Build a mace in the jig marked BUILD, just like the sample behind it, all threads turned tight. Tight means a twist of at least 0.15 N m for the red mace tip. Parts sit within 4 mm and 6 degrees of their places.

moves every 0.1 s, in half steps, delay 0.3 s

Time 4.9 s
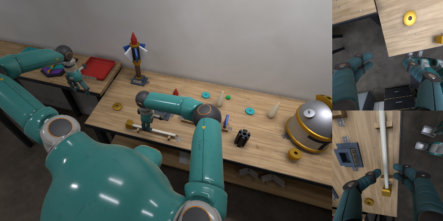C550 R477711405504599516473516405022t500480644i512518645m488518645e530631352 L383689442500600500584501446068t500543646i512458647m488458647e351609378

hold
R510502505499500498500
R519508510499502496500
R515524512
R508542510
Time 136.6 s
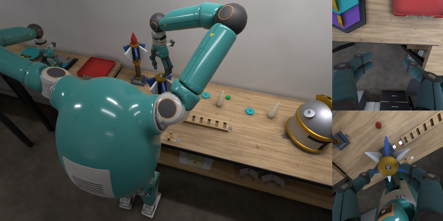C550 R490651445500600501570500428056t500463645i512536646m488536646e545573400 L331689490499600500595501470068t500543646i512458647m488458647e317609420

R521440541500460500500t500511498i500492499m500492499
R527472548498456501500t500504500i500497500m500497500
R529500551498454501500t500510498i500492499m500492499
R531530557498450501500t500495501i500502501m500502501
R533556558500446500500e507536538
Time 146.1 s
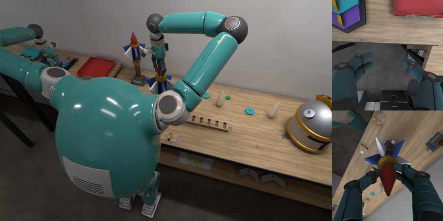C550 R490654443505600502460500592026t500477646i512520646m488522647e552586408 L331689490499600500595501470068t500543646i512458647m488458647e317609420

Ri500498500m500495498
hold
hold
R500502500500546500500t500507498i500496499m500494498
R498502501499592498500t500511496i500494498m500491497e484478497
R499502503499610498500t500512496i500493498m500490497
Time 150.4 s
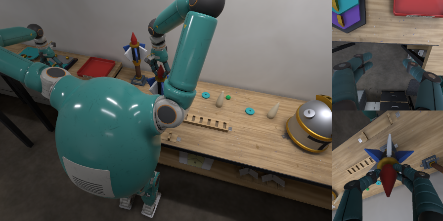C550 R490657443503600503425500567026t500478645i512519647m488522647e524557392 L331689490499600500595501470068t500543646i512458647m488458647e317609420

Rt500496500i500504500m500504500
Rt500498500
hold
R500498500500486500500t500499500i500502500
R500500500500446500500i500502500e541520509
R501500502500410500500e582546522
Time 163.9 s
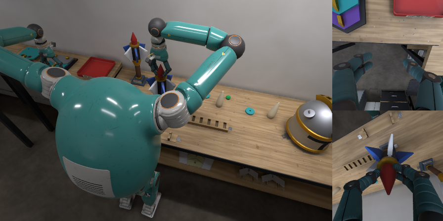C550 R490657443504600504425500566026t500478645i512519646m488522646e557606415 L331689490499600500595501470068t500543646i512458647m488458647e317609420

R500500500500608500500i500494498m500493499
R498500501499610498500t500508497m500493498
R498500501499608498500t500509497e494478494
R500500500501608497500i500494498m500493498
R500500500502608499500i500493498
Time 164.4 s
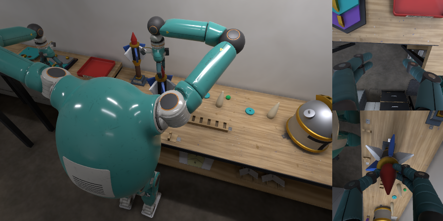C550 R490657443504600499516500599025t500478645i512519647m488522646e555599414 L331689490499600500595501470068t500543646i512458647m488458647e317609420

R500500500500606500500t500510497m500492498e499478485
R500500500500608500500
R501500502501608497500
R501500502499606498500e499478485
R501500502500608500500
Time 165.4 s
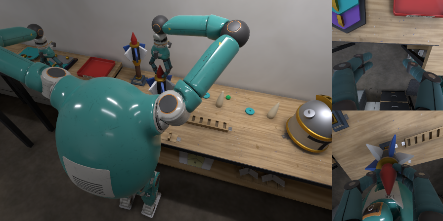C550 R490657444497600496581501441025t500478645i512518646m488522646e554588408 L331689490499600500595501470068t500543646i512458647m488458647e317609420

R502502499501608497500
R499502498499608498500e483468487
R499500498499608498500
R500500500501606497500
R502502499502608499500e476468485
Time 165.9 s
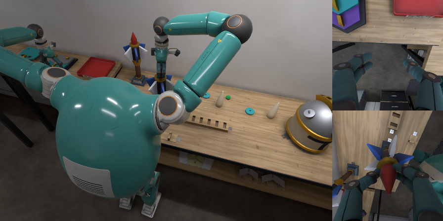C550 R490657444495600501493501400025t500478645i512519646m488522646e553581403 L331689490499600500595501470068t500543646i512458647m488458647e317609420

R501502497502608499500
R501500497499608498500
R499500498499608498500
R500502500502608499500e460466489
R500500500502594499500
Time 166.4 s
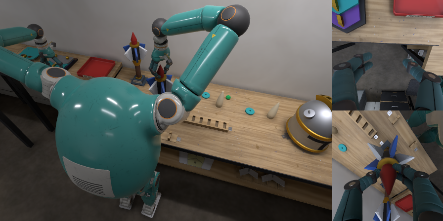C550 R490657444498600505411501454025t500478645i512519646m488522646e546573399 L331689490499600500595501470068t500543646i512458647m488458647e317609420

R500500500499554498500
hold
R500500500500502500500
hold
hold
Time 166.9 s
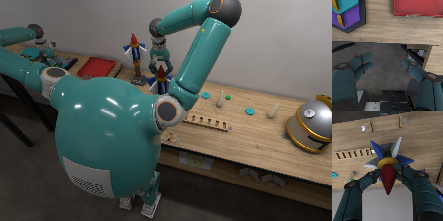C550 R490657444502600504407500536025t500478645i512519647m488522646e538565397 L331689490499600500595501470068t500543646i512458647m488458647e317609420

Rt500507498i500495499m500494499
Rt500502500i500499500m500499500
Rt500499500i500501500m500501500
Rt500498500i500502500m500502500
Rt500497500i500504500m500504500
Rt500496500i500504500m500504500
Rm500502500
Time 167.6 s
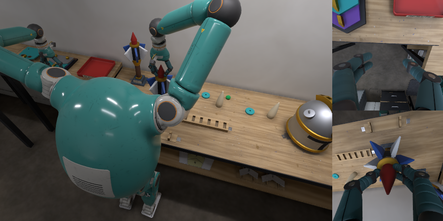C550 R490657443502600504407500537028t500477646i512520647m488523647e538565396 L331689490499600500595501470068t500543646i512458647m488458647e317609420

Ri500504500
hold
hold
R500500500500486500500
R500500500500446500500
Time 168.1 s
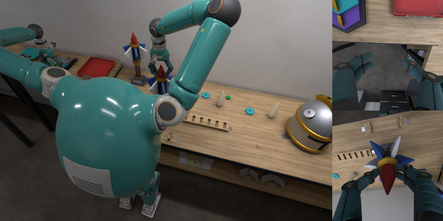C550 R490657444502600504407500537036t500472646i512525647m488526647e538565396 L331689490499600500595501470068t500543646i512458647m488458647e317609420

R501500502499410503500
R501502502499394503500
R501500502501392502500
R501500502500394500500e527528510
R501500502498394501500
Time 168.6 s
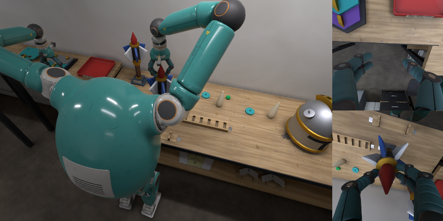C550 R490657444500600505401500490037t500472646i512526647m488526647e542569398 L331689490499600500595501470068t500543646i512458647m488458647e317609420

R498500501498392501500
R498500501499392503500e520528514
R498500501499394503500
R498500501501394502500
R499502503501392502500
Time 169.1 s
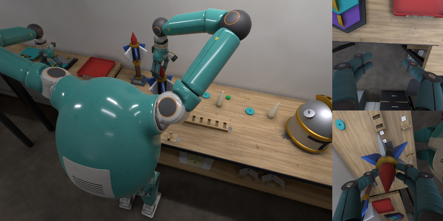C550 R490657444496600502457500410037t500472646i512526647m488526647e550578401 L331689490499600500595501470068t500543646i512458647m488458647e317609420

R499500503500392500500e504522518
R498500501498392501500
R497500499498392501500
R499498498501394502500e503520514
R500500500501392502500
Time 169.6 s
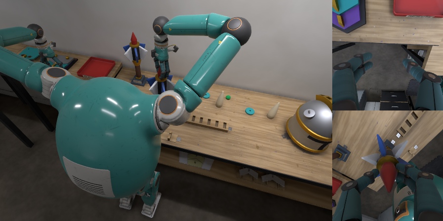C550 R490657444496600498554500416037t500472646i512526647m488526647e554585405 L331689490499600500595501470068t500543646i512458647m488458647e317609420

R498500501499392503500
R497502499498392501500e499518515
R499502498500394500500
R499500498501392502500
R499502498498392501500e502520512
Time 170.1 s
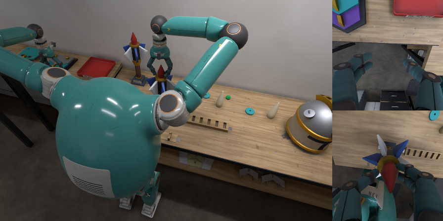C550 R490657444499600495600501501037t500472646i512526647m488526647e555592410 L331689490499600500595501470068t500543646i512458647m488458647e317609420

R502500499500392500500
R500498500501394502500
R499500498498394501500e505516507
R502500499498394501500
R500500500500392500500
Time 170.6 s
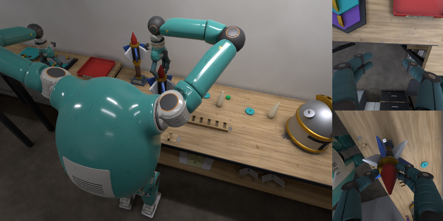C550 R490657444504600497551500586037t500472646i512526647m488526647e555597413 L331689490499600500595501470068t500543646i512458647m488458647e317609420

R502500499501392502500e509520501
R502500499499392503500
R500500500500394500500
R500502500500406500500t500506500i500494500m500495500
R500500500500446500500e504506499
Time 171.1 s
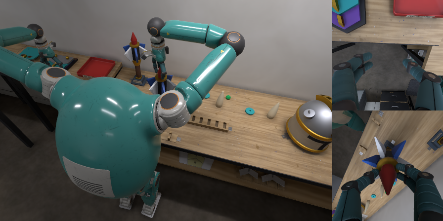C550 R490657443504600502454500589037t500472646i512526647m488526647e556603415 L331689490499600500595501470068t500543646i512458647m488458647e317609420

Rt500506500i500494500m500495500
R500500500500498500500t500501500i500494500m500499500
Ri500494500
Ri500497499
Rt500507498m500496499
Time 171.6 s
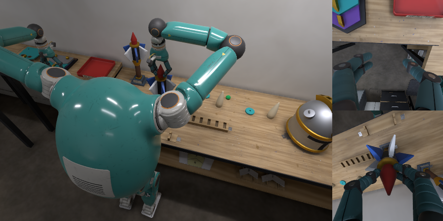C550 R490657443503600504415500552028t500477646i512520647m488523647e558606415 L331689490499600500595501470068t500543646i512458647m488458647e317609420

Rt500512496i500496498m500493498
R500500500500512500500t500511497i500495498
R500500500500550500500t500509497i500494498m500492498
R498500501500586500500
R498500501499598498500e489476500
R497500499499600498500t500509497
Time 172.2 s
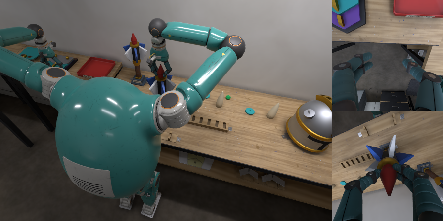C550 R490657443503600504416500555025t500479646i512518647m488523647e558606415 L331689490499600500595501470068t500543646i512458647m488458647e317609420

R500500500500600500500i500494498
R500500500500600500500m500491497e494480496
R500500500499600498500
R500500500501598497500t500510497
R499500503502600499500e497480491
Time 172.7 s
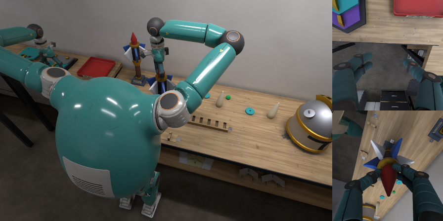C550 R490658443505600500489501599024t500479645i512518646m488523647e556602415 L331689490499600500595501470068t500543646i512458647m488458647e317609420

R501500502500602500500
R500500500500600500500m500490498
R500500500500586500500m500490497
R500500500500550500500t500510496e497486492
Rt500511496i500494498m500489497
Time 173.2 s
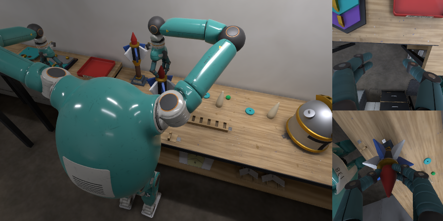C550 R490658444503600496574501567023t500479645i512517646m488523647e555596413 L331689490499600500595501470068t500543646i512458647m488458647e317609420

hold
hold
Rt500507498i500497499m500493498
Rt500502500i500499500m500498500
Rt500499500i500501500m500501500
Rt500498500i500503500m500502500
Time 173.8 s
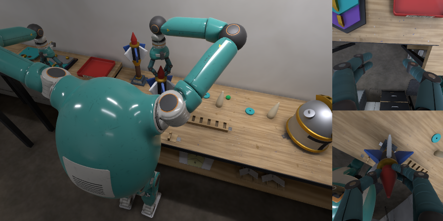C550 R490658444501600495595501532024t500479645i512517646m488523647e554594412 L331689490499600500595501470068t500543646i512458647m488458647e317609420

Rt500497500i500504500m500503500
Rt500495500i500507500m500505500
Ri500507501m500503500
Rm500500499
Rm500499500
Rm500499500
hold
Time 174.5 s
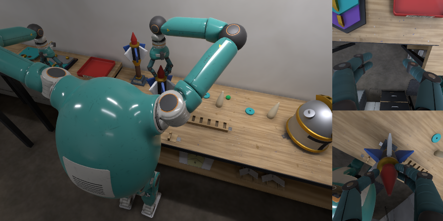C550 R490658444501600495595501532036t500473646i512524646m488528647e554594412 L331689490499600500595501470068t500543646i512458647m488458647e317609420

R500500500500498500500
R502498499500496500500t500506500i500495500m500495500
hold
Rt500506500i500494500m500495500
Rt500506500i500499500m500495500
Rt500503499i500497499m500499500
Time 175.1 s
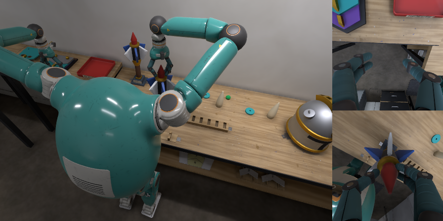C550 R490657444501600495594501533032t500475646i512524647m488525647e555594412 L331689490499600500595501470068t500543646i512458647m488458647e317609420

Rt500514495i500489496m500490497
Rt500523489i500480493m500482493
Rt500529486i500476491m500477491
Rt500528486
hold
Ri500476491
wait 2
R500500500500508500500
R500500500500516500500
R500500500500520500500
R500502500500520500500
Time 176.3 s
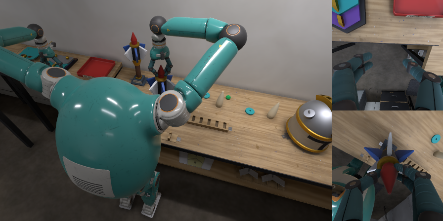C550 R490658444501600495594501534024t500480645i512521647m488521646e555594412 L331689490499600500595501470068t500543646i512458647m488458647e317609420

R500502500500520500500
R499502498500520500500
R499502498500512500500
hold
hold
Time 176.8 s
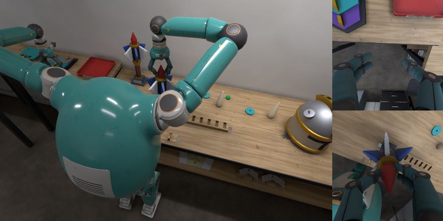C550 R490658444500600495599501517024t500480645i512521646m488521646e555593411 L331689490499600500595501470068t500543646i512458647m488458647e317609420

R500502500500508500500
R500502500500518500500
R500502500500520500500
R500502500500520500500
R500502500500520500500
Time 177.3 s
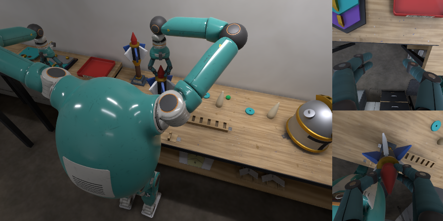C550 R490658444500600495600500509024t500480645i512521646m488521646e555593411 L331689490499600500595501470068t500543646i512458647m488458647e317609420

R500502500500518500500
R500502500500512500500
hold
hold
R500502500500508500500
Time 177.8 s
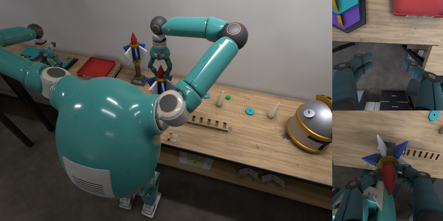C550 R490658444499600495600500491024t500480645i512521646m488521646e555592410 L331689490499600500595501470068t500543646i512458647m488458647e317609420

R500502500500516500500
R500502500500518500500
R500502500500520500500e498490494
R500502500500520500500
R500502500500518500500
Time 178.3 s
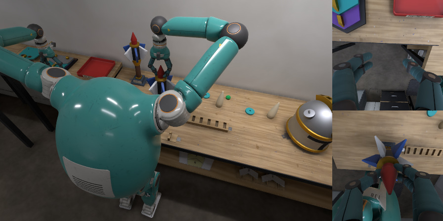C550 R490658444499600495598500482024t500480645i512521646m488521646e555592410 L331689490499600500595501470068t500543646i512458647m488458647e317609420

R500502500500512500500
hold
hold
R500502500500528500500
R500502500500558500500
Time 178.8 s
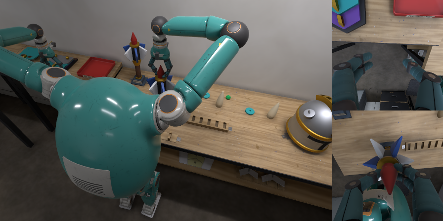C550 R490658444498600496594500467024t500480645i512521646m488521646e554590409 L331689490499600500595501470068t500543646i512458647m488458647e317609420

R500502500500568500500
R500502500500564500500
R500502500500540500500e497488492
R500502500500516500500
hold
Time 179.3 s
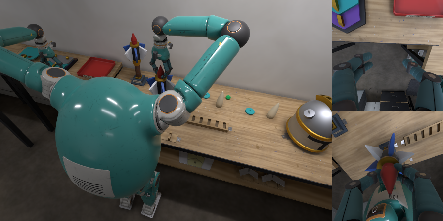C550 R490658444497600496578500437024t500480645i512521646m488521646e554589408 L331689490499600500595501470068t500543646i512458647m488458647e317609420

Rt500527487i500477491m500477491
R501502502500504500500
R501502502500528500500
R500502500500554500500
R502502499502566499500
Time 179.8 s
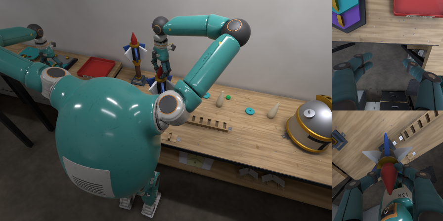C550 R490658444496600497565500424024t500480645i512521646m488521646e554587407 L331689490499600500595501470068t500543646i512458647m488458647e317609420

R502502499499564498500e496482489
R500502500499542498500
hold
R500502500500502500500
hold
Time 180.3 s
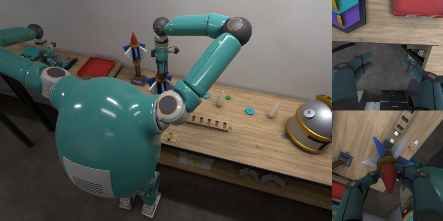C550 R490658444495600499525500403024t500480645i512521646m488521646e554584404 L331689490499600500595501470068t500543646i512458647m488458647e317609420

R500502500500504500500
R500502500500528500500
R500502500500554500500
R499502498500568500500
R499502498499566498500e489480493
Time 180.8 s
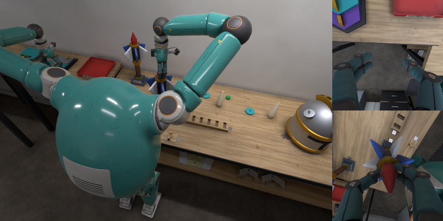C550 R490658444495600500517501401024t500480645i512521646m488521646e553584404 L331689490499600500595501470068t500543646i512458647m488458647e317609420

R500502500499540498500
R500502500500514500500
hold
hold
R500502500500530500500
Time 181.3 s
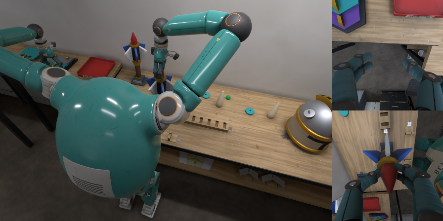C550 R490658444496600502468500405024t500480645i512521646m488521646e551580402 L331689490499600500595501470068t500543646i512458647m488458647e317609420

R500502500499560498500
R500502500501570497500e482476491
R500502500502566499500i500482493m500476490
R500502500500542500500
Rt500524489i500490496m500476490
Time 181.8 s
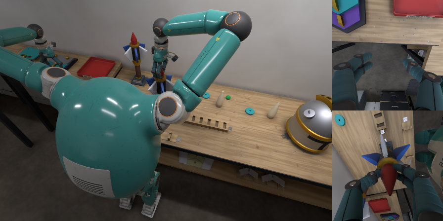C550 R490658444496600502448500415022t500480645i512518646m488522646e551579402 L331689490499600500595501470068t500543646i512458647m488458647e317609420

R501500502500504500500t500526487i500489495m500474489
hold
Rt500520492i500492497m500479493
Rt500507498i500497499m500493498
Rt500499500i500501500m500501500
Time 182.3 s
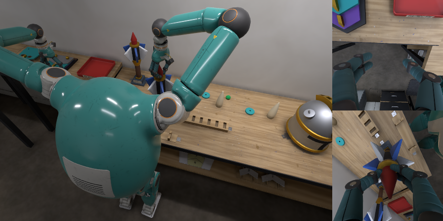C550 R490658444497600504424500435020t500481645i512513645m488523646e549576400 L331689490499600500595501470068t500543646i512458647m488458647e317609420

Rt500498500i500502500m500502500
Rt500497500i500503500m500503500
Rt500496500i500504500m500503500
Rt500495500i500510501m500504500
Rt500496500m500502500
Ri500507501m500499500
hold
Rt500499500
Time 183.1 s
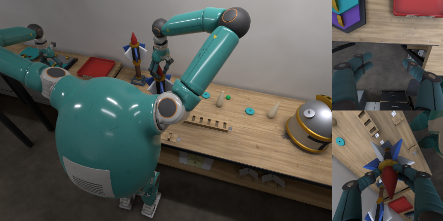C550 R490658444497600504424500435033t500475645i512521645m488528646e549576400 L331689490499600500595501470068t500543646i512458647m488458647e317609420

R502498499500498500500
R502496499500496500500t500504500i500497500m500496500
Ri500496500
Rt500505500m500496500
Rt500505500i500496500m500496500
